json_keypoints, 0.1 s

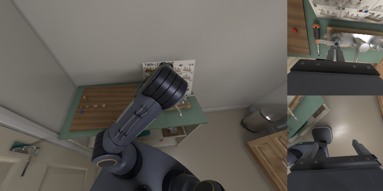R 331 -351 1286, 0 0 -100, 0 -100 0, 110. L 500 120 1016, 0 1 -100, 53 -85 -1, 7. Base. Head 25 52. Camera 41 31 1583, 56 27 -78, 43 -90 0
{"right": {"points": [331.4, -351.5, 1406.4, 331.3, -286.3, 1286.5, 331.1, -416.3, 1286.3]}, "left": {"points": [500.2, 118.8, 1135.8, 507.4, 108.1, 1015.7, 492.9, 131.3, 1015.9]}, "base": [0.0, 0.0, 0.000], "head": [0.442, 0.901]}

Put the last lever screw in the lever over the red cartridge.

{"right": {"points": [331.4, -351.8, 1406.2, 331.4, -286.6, 1286.3, 331.3, -416.6, 1286.1]}, "left": {"points": [502.9, 114.2, 1126.8, 508.5, 105.9, 1006.8, 497.7, 123.3, 1006.8]}}
